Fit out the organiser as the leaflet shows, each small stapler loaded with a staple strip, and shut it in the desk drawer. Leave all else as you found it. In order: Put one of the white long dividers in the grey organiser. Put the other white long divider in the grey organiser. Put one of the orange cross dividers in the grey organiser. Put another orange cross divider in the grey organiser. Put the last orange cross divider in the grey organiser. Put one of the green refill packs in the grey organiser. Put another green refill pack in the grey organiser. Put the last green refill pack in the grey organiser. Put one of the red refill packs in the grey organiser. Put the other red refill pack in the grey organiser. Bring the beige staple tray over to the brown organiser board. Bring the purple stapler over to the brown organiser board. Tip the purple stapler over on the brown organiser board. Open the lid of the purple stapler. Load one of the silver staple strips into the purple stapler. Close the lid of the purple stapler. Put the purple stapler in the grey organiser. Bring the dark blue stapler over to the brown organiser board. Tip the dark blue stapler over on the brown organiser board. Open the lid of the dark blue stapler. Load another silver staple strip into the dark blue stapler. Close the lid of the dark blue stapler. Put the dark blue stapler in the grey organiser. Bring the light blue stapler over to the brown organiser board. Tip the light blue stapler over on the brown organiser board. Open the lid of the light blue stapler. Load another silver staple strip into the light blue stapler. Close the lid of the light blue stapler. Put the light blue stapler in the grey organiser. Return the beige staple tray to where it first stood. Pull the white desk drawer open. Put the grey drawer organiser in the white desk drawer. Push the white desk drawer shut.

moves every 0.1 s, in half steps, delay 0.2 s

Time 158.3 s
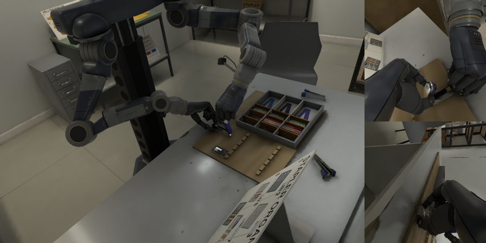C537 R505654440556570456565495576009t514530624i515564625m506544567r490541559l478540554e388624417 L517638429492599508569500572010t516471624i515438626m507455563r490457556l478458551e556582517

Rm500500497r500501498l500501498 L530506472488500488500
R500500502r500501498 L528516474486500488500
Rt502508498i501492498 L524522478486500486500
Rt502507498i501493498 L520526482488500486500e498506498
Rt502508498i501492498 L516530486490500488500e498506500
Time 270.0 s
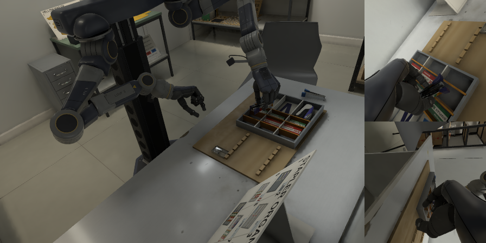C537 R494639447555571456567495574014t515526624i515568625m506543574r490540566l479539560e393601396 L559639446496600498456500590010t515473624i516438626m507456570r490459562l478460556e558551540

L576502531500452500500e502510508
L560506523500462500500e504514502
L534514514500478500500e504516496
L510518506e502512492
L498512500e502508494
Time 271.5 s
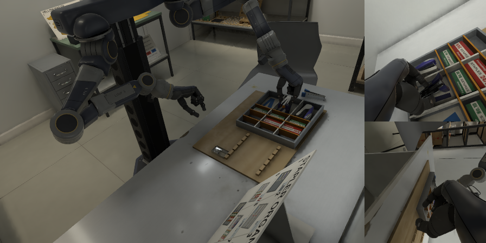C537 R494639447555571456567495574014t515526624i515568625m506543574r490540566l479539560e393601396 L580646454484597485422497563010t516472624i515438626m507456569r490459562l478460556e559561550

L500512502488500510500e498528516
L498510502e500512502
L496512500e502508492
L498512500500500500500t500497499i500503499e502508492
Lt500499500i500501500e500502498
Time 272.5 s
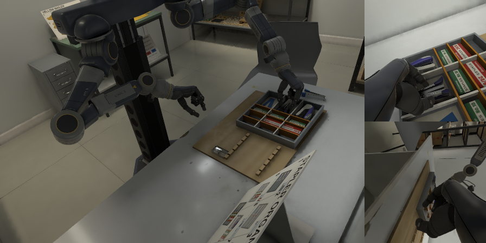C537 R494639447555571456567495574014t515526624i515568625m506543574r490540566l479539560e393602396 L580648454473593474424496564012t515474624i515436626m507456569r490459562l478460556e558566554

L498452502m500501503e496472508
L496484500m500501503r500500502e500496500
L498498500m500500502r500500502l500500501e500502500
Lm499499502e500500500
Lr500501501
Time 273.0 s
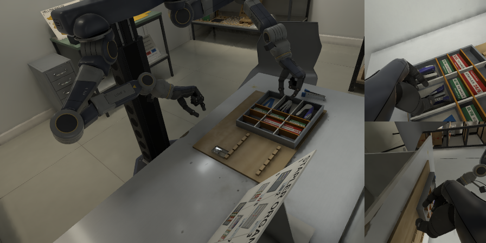C537 R494639447555571456567495574014t515526624i515568625m506543574r490540566l479539560e393601396 L580638454473593474424496564011t515472624i515435626m507457572r490459564l478460558e557560556

L500498502500504498500t500504500i500496499m500500501l501501501
L514498510500522482500t500508500i500492499
L530496520500542464500
L536494526499552458500
L538494526501554458500
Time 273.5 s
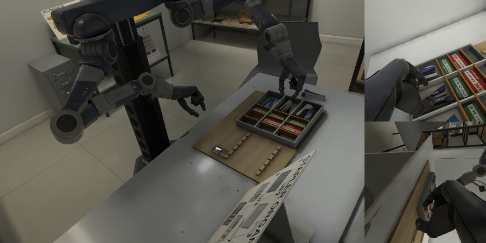C537 R494639447555571456567495574014t515526624i515568625m506543574r490540566l479539560e393601396 L583638456480595477432503573020t515477624i515429625m506457574r490460566l479461559e557564560

L536496526501552456500e486564528
L534498526499552456500e484562524
L536498528501554456500e484562516
L536498528501554456500e486558506
L536498528501554456500e488550500
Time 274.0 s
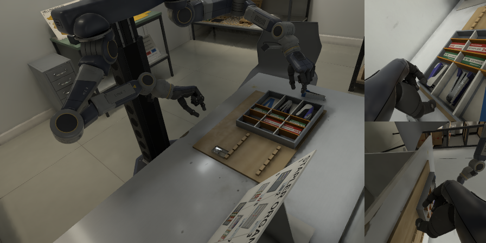C537 R494639447555571456567495574014t515526624i515568625m506543574r490540566l479539560e393601396 L595637463509598481481521596023t515480624i515426625m506457574r490460566l479461559e553582567

L536498528501554456500e490542494
L538498528499552456500e494534490
L538498528499552456500e498524486
L534502526501554456500e502516480
L528508524501550458500e506510478
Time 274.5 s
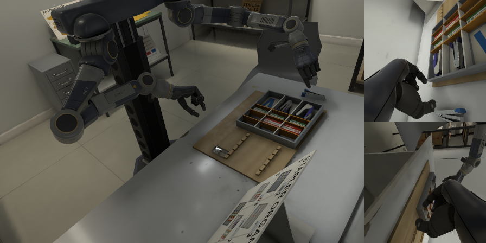C537 R494639447555571456567495574014t515526624i515568625m506543574r490540566l479539560e393601396 L607636470536588469538516591023t515480624i515426625m506457574r490460566l479461559e550593566

L524530520502534470500
L518550514502518484500
L508548506500508492500
L502532502
L498516502
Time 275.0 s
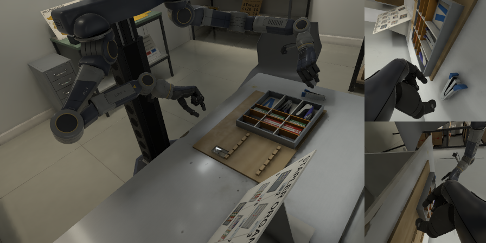C537 R494639447555571456567495574014t515526624i515568625m506543574r490540566l479539560e393601396 L614644475546577456568501573023t515480624i515426625m506457574r490460566l479461559e550598561

L498502500
L498498500
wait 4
L496496500
hold
L498498500
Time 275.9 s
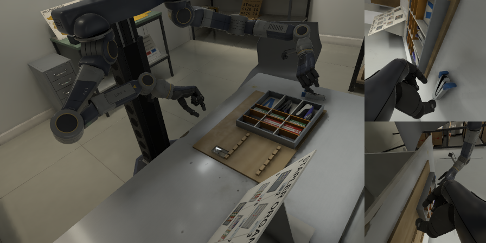C537 R494639447555571456567495574014t515526624i515568625m506543574r490540566l479539560e393601396 L614647475547576456568500573023t515480624i515426625m506457574r490460566l479461559e550599561

hold
hold
R483498458516514514500 L498516500502500500500
R467496416534528526500 L498532500
R463496400542532529500 L496534498e500508490
R467496408540530527500 L496524500t500496500i500503500
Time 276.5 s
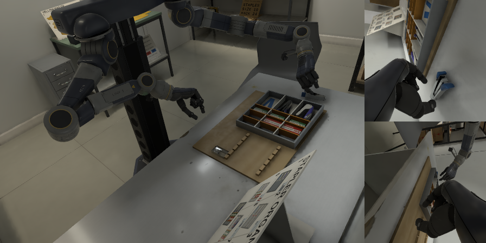C537 R490639438543581460575493566014t515526624i515568625m506543574r490540566l479539560e388590393 L614651475547577456568500573023t515480624i515426625m506457574r490460566l479461559e550601559

R479494444524520516500 L498512502t500495500
Li500504500
R498498502 Lt500496500i500503500
Li500503500
R498500500 Lt500497500i500503500
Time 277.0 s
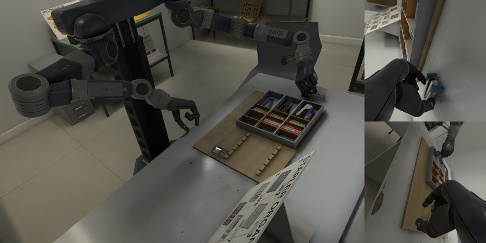C537 R485639426527592472585492553014t515526624i515568625m506543574r490540566l479539560e385568391 L614655475547577456568500573016t515475624i516430625m506457574r490460566l479461559e549601559

Lt500497500i500503500
Lt499497500i499503500
Lt500496500i500503500
Lt500496500i500504500
Lt500501500i500502500
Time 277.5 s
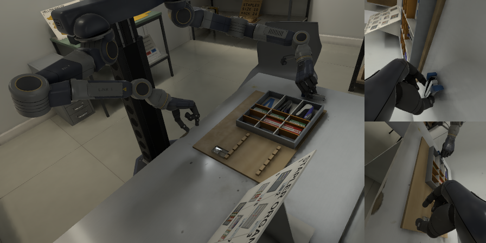C537 R485639426527592471585492553014t515526624i515568625m506543574r490540566l479539560e385568391 L614655475547577457568500573010t515470624i515435625m507457574r490460566l479461559e549601559

Lt500498499i500503499m500500499l500500499
Lt500497499m500500497r500499498l500499498
Re492518502 Lt500495499r500500497
Re484542508 Lm500500497r500500497l500499498
Re482554512 Li500503500r500499498
Re480556514 Ll500500499
Re482560518
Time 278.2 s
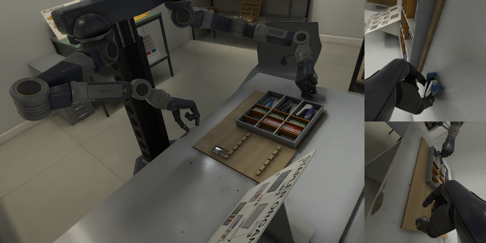C537 R485639426527592471584492553014t515526624i515568625m506543574r490540566l479539560e382576393 L614654475547577457568500573009t515469624i515435625m507457570r490460563l479460557e549601559

R498500500500500502500e486562520
R488500470512510510500e484516512 L498486500
R473500428530524522500e482458500 L498466500
R465498402540532529500e486444496 L492444498
R465496398540534529500e492468498 L478430492
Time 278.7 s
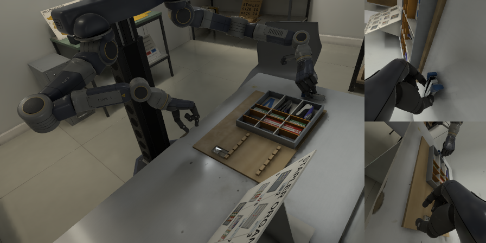C537 R483639421520595477588493548014t515526624i515568625m506543574r490540566l479539560e377582397 L614652475547577456568500573009t515469624i515435626m507457570r490459562l478460556e550600560

R475496432530524520500e500488498 L458444483500502500500
R490496476 L436470473
L422488467500504500500
L414496465e488506518
R498500502 L410498463498502502500e492502516
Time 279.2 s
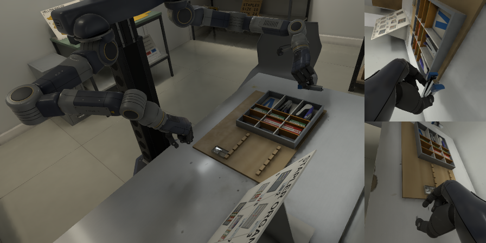C537 R477639404500600500596500528014t515526624i515568625m506543574r490540566l479539560e376577396 L603640470547577456569499573009t515469624i515435626m507457570r490459562l478460556e548597567

L408498463498504502500e494500512
L408498461500504500500e498498504
L410498461e504494498
L410500463500504500500e508492494
L410498463e512488488
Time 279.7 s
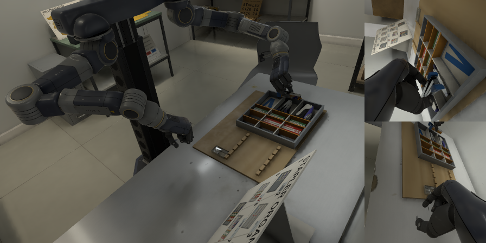C537 R477639404500600500596500528014t515526624i515568625m506543574r490540566l479539560e376577396 L578640459545577455571500571009t515469624i515435626m507457570r490459562l478460556e547596569

L408498461498504500500e514488480
L408498461e518486472
L410498463500504500500
L410498463
L410498463500502502500
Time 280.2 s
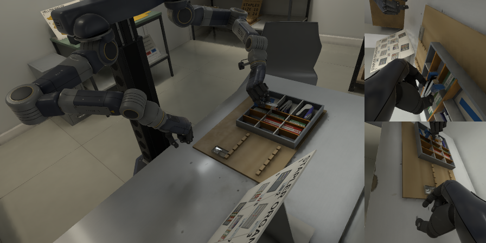C537 R477639404500600500596500528014t515526624i515568625m506543574r490540566l479539560e376577396 L553640448544577453573500568009t515469624i515435626m507457570r490459562l478460556e552593563

L408498463500502502500
L410498463498504500500
L410498463
L412502465500502500500
L418506467500502500500
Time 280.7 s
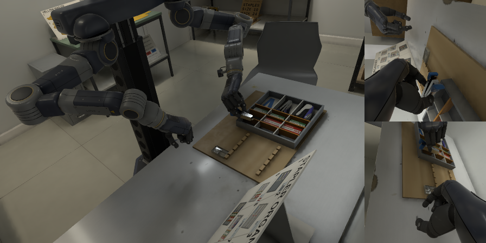C537 R477639404500600500596500528014t515526624i515568625m506543574r490540566l479539560e376577396 L528640436542577452575500566009t515469624i515435626m507457570r490459562l478460556e552602548

L442512477
L472522490500502500500
L492530500
L500532502
L500524502
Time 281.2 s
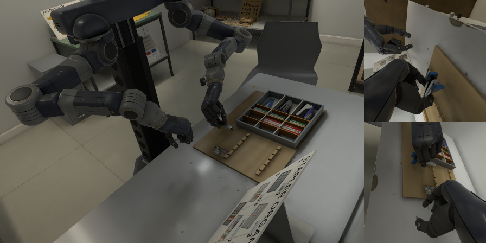C537 R477639404500600500596500528014t515526624i515568625m506543574r490540566l479539560e376577396 L512644430541577451576500565009t515469624i515435626m507457570r490459562l478460556e548610538

hold
hold
hold
hold
hold
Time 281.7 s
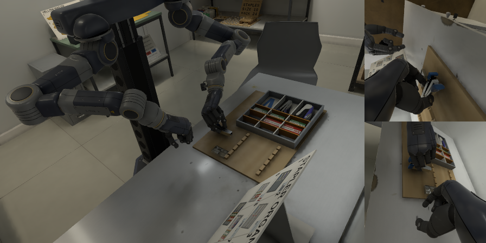C537 R477639404500600500596500528014t515526624i515568625m506543574r490540566l479539560e376577396 L512648430541577451576500565009t515469624i515435626m507457570r490459562l478460556e547612539

L502498504
hold
hold
L498510500
Rt500503500i500496500 L500520500498498500500
L500518502
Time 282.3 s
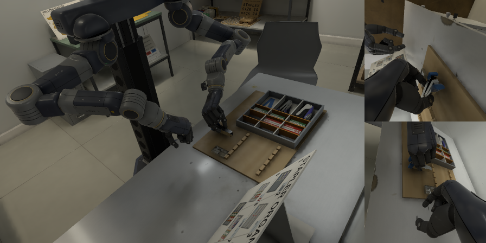C537 R477639404500600500596500528014t515526624i515568625m506543574r490540566l479539560e376577396 L512649430541577451576500565009t515469624i515435626m507457570r490459562l478460556e547612539

Rt500503500 L500512502t500498500
Rt500502499i500497499r500500499l500501499 Lt500499500i500501500
Rt500501500i500499500r499500500l500501500 Lt500501500i500499500
Rt500501500i500498500 Lt500502500i500498500
Ri500498500m500500498r500500498l500500498 Lt500503500i500497500
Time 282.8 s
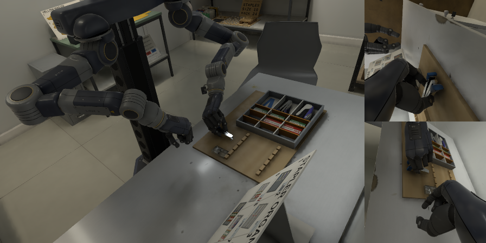C537 R477639404500600500596500528008t516530624i516563625m506543574r490540566l479539559e376577396 L513652430542577451576500565010t515471624i515434626m507457570r490459562l478460556e545614540

Ri499500500m500501501r501500500l500499500 Li500497500
Rt500502500i500498500m500501500 Lm500500502r500500502l500500501
Rt500500501i500501501m500500501l500500501 Lt500501500l500500502
R506500506498498502500t500502500i501497500m500500499r499500500l500501500 L500496504i500501500m500500502r500500502l500501502
R544502521492486512500t499499500i499501500m500500501r499500501 L502474506m500500502r500500502l500500501
R584504539486472522500i499501500e643464438 L504452510m500500502l501500501
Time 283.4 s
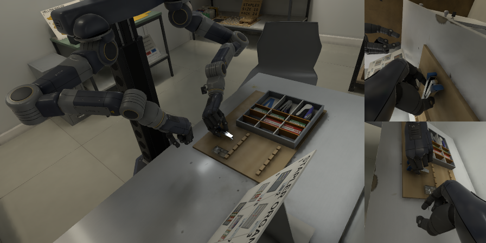C537 R477639404500600500596500528007t516531624i516562626m506544574r491540566l479539559e377577396 L513652430542577451576500565015t515473624i515431626m507457572r490459564l478460558e545614540

R605506547484468526500e677462448 L518456532t500501500r500501501l501500501
R607506549484468528500i500501500 L531470554
R603506551482466526500 L533478566
R601506553482466526500e680486524 L533482570m499500501
R599508549482468526500e673490544 L535482568502502500500
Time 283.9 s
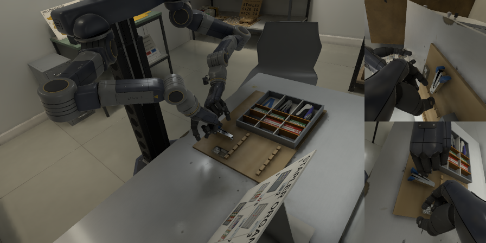C537 R500641414479597484582526551008t515530624i515563626m506544574r490540566l478540559e422570386 L517643438542577451576501565015t515474624i515432626m507457573r490460566l479461559e549606551

R591512545484470522500e651500560 L533484562
R554518529490480514500e593508547 L520490538
R518524512e532512520 L504496512
R500530500
R496530500
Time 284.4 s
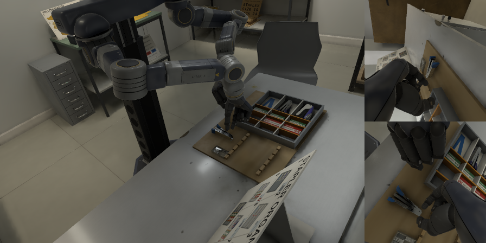C537 R521644424467588466560548564008t515530624i515563625m506544575r490540566l478540559e454570398 L525639453541577451576501565015t515474624i515432626m506457574r490460566l479461559e549596566

R498518500
hold
hold
hold
hold
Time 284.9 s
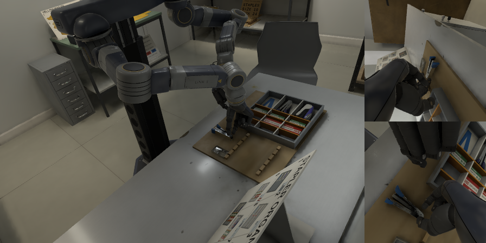C537 R521650424467588466561547564008t515530624i515563625m506544575r490540566l478540559e454572398 L525639452541577451576500565015t515474624i515432626m506457574r490460566l479461559e549596565

hold
hold
L496500498
R496498500
L498498500
hold
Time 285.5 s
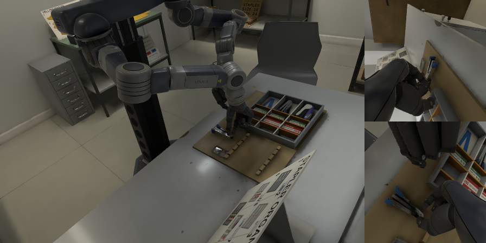C537 R521650424467588466561547564008t515530624i515563625m506544575r490540566l478540559e454572398 L525639452541577451576500565015t515474624i515432626m506457574r490460566l479461559e549596565

hold
R496500502 Lt501504500i500496500
R494504502
R494512500 Lt500503500
R496518500
R494514496
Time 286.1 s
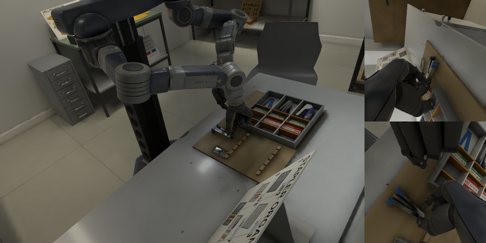C537 R521650424467588466561547564008t515530624i515563625m506544575r490540566l478540559e453573398 L525639452541577451576500565020t515478624i515429626m506457574r490460566l479461559e549596565

R488508490504500496500
R480510484518500484500e450518473
R476512478532500472500i499503500
R476510478538500466500t501502500
R478502480536500464500t501499500i499507500
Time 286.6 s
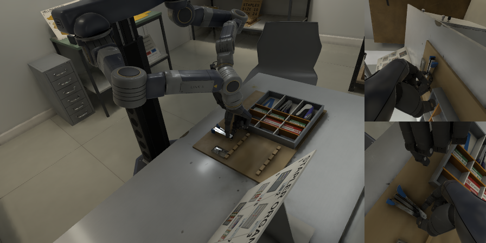C537 R519652423476594474565535568011t514527624i515562625m506544575r490540566l478540559e442577392 L525639452541577451576500565021t515478624i515428626m506457574r490460566l479461559e550596565

R478474494518498472500t502495500i500510500
R476444510498498478500t500494500e442480485
R464456526480498468500t500496500i500503500
R450484539467498456500i500499500
R449496543469496456500i500498500e420484495
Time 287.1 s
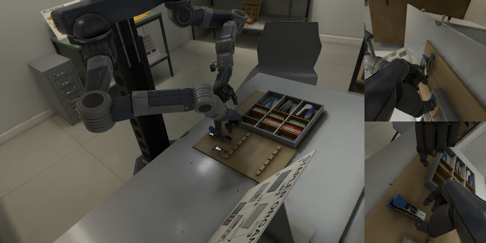C537 R514645422505599489569505572021t515523625i515574625m506544575r490540566l478540559e419582387 L525639452541577451576500565021t515478624i515428626m506457574r490460566l479461559e550596565

R453500541476494462500e428514505
R454504539476494462500e412582529 L496500494504498504500
R454502539471496458500e389638567 L484502474518496518500
R454498535471498458500e383632593 L471502456532496530500
R472496522480498472500e427572567 L465502444538496536500
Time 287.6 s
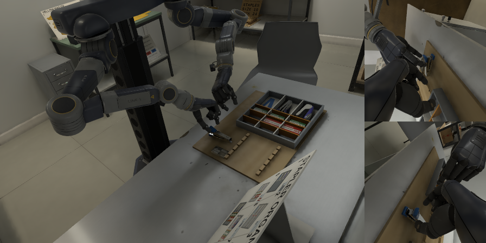C537 R502645432543583465566497575021t515522624i515572625m506544574r490540566l478540559e394597394 L524639451539580454575501566021t515478624i515428626m506457574r490460566l479461559e552595559

L465504442540494537500
R500502500498500500500 L467506440542494539500
L465506440542494539500
L463504442542494539500e483498390
L463504446538494538500e473504398
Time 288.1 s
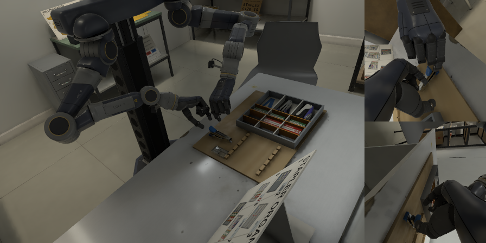C537 R498644436556571457565495576021t515522624i515572625m506544574r490540566l478540559e384607403 L514642436508599491572501570021t515478624i515428626m506457574r490460566l479461559e556591526

L478502466524496524500e479504438
L492502490508498508500
hold
hold
hold
